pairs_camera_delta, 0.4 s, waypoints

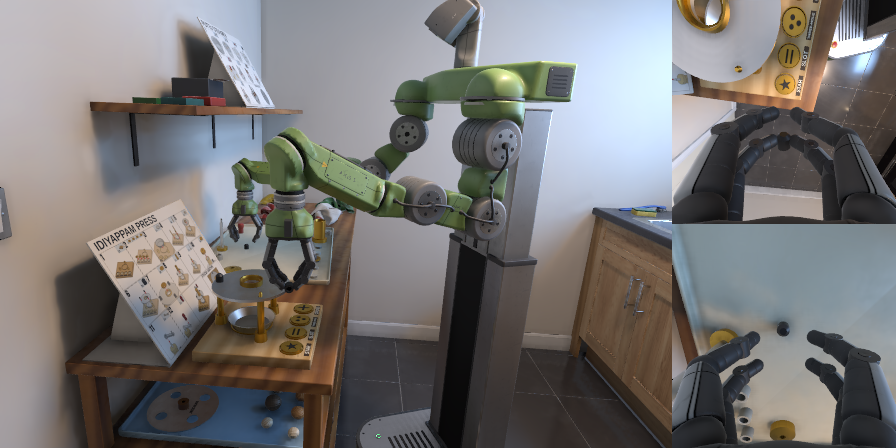R -341 51 1567, -4 96 26, 100 2 7, 52, tips 18 -34 147, 18 34 146, -18 34 147, -18 -34 146. L -93 111 834, -3 96 26, 100 2 5, 11, tips 18 13 147, 18 -13 147, -18 -14 147, -18 14 147. Base. Camera 1378, 4 -96 -26

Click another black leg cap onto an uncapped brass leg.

R: position x=+0 y=+0 z=+0 rotation rx=-0.2 ry=+0.4 rz=-0.1 grip=-1 thumb thumb_x=+0 thumb_y=+0 thumb_z=-1 index index_x=+0 index_y=+0 index_z=+0 middle middle_x=+0 middle_y=+0 middle_z=+0 ring ring_x=+0 ring_y=+0 ring_z=+0 | L: position x=-51 y=+10 z=+5 rotation rx=+0.4 ry=-14.6 rz=-3.3 grip=-1 thumb thumb_x=+0 thumb_y=+1 thumb_z=+0 index index_x=+0 index_y=+0 index_z=+0 middle middle_x=+0 middle_y=+20 middle_z=-9 ring ring_x=+0 ring_y=-21 ring_z=-9 | base forward=+0 left=+0 turn_left=+0.0
